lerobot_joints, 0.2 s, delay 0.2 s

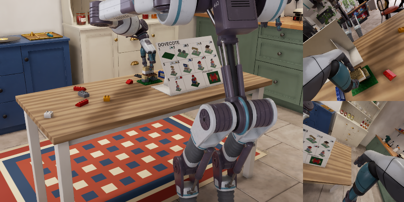R joints 39 145 -49 141 48 -4 75, 406 -489 352, 0 0 -100, 100 0 0, 119, tips 21 -14 152, 30 130 154, 6 130 155. L joints 101 30 -95 72 116 -93 -118, 697 125 90, -3 0 -100, 93 36 -2, 15, tips 23 -34 153, 23 -83 154, 9 -56 79. Torso joints 456. Base. Camera -1160 608 594, 90 -25 -35, -26 -97 0
{"right_j1.pos": 39.4, "right_j2.pos": 145.0, "right_j3.pos": -48.8, "right_j4.pos": 141.4, "right_j5.pos": 48.1, "right_j6.pos": -3.9, "right_j7.pos": 74.6, "right_grip.pos": 100, "right_thumb_x.pos": 21.3, "right_thumb_y.pos": -13.6, "right_thumb_z.pos": 151.9, "right_index_x.pos": 30.0, "right_index_y.pos": 129.6, "right_index_z.pos": 153.6, "right_middle_x.pos": 5.7, "right_middle_y.pos": 130.3, "right_middle_z.pos": 154.5, "left_j1.pos": 101.3, "left_j2.pos": 29.7, "left_j3.pos": -94.8, "left_j4.pos": 72.0, "left_j5.pos": 115.9, "left_j6.pos": -93.0, "left_j7.pos": -118.2, "left_grip.pos": 13, "left_thumb_x.pos": 23.0, "left_thumb_y.pos": -33.8, "left_thumb_z.pos": 152.7, "left_index_x.pos": 22.9, "left_index_y.pos": -83.5, "left_index_z.pos": 154.1, "left_middle_x.pos": 8.7, "left_middle_y.pos": -55.8, "left_middle_z.pos": 78.9, "t1.pos": 456.1, "forward.pos": 0.0, "left.pos": 0.0, "turn_left.pos": 0.0}

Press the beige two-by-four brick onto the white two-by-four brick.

{"right_j1.pos": 39.4, "right_j2.pos": 145.0, "right_j3.pos": -48.8, "right_j4.pos": 141.4, "right_j5.pos": 48.1, "right_j6.pos": -3.8, "right_j7.pos": 74.6, "right_grip.pos": 100, "right_thumb_x.pos": 21.2, "right_thumb_y.pos": -13.5, "right_thumb_z.pos": 151.9, "right_index_x.pos": 30.0, "right_index_y.pos": 129.5, "right_index_z.pos": 153.6, "right_middle_x.pos": 5.7, "right_middle_y.pos": 130.2, "right_middle_z.pos": 154.5, "left_j1.pos": 102.8, "left_j2.pos": 30.3, "left_j3.pos": -94.5, "left_j4.pos": 73.4, "left_j5.pos": 117.0, "left_j6.pos": -93.6, "left_j7.pos": -116.7, "left_grip.pos": 24, "left_thumb_x.pos": 21.9, "left_thumb_y.pos": -22.0, "left_thumb_z.pos": 152.8, "left_index_x.pos": 20.8, "left_index_y.pos": -93.8, "left_index_z.pos": 154.7, "left_middle_x.pos": 8.7, "left_middle_y.pos": -54.8, "left_middle_z.pos": 85.0, "t1.pos": 456.1, "forward.pos": 0.0, "left.pos": 0.2, "turn_left.pos": 0.0}
